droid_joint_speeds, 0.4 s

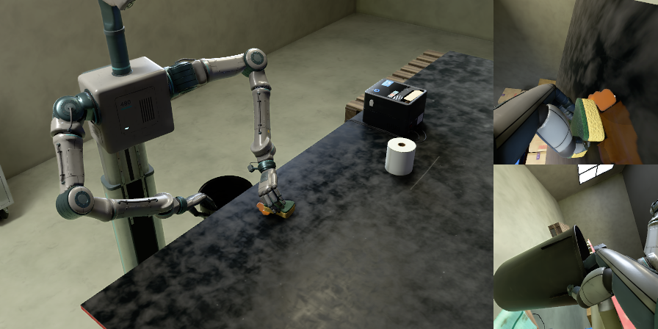R joints 48 25 65 101 -43 6 -130, 235 163 703, 29 49 -82, -46 82 33, 0, tips 16 41 121, 21 60 122, 5 52 122, -12 55 119, -28 64 107. L joints 120 88 15 116 -56 12 -101, 468 316 801, 55 21 -81, -51 85 -13, 36, tips 13 -13 123, 21 -64 123, 4 -65 124, -12 -55 120, -28 -57 107. Torso joints 840. Camera 1650 -589 1990, -69 46 -56, 58 81 -5

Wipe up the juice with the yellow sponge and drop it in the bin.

[0.01, 0.00, -0.01, 0.01, 0.00, 0.02, 0.00, 1.00, 0.000, 0.000, 0.000, 0.000, 0.000, 0.000, 0.000, 0.000, 0.000, 0.000, 0.000, 0.000, 0.000, 0.000, 0.000, 0.16, -0.23, -0.30, 0.19, 0.12, 0.38, -0.18, 0.78, 0.000, 0.000, 0.000, 0.000, 0.000, 0.000, 0.000, 0.000, 0.000, 0.000, 0.000, 0.000, 0.000, 0.000, 0.000, -0.001]
